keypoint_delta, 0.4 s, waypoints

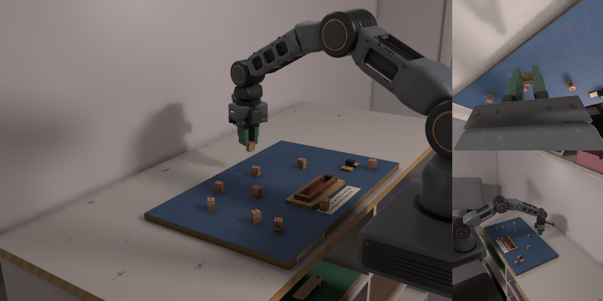R 49 454 1365, -1 100 1, 88 1 47, 19. Base. Camera 546, -1 33 94, 100 3 0

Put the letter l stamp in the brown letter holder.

R550499412515501515486500481 B500500500
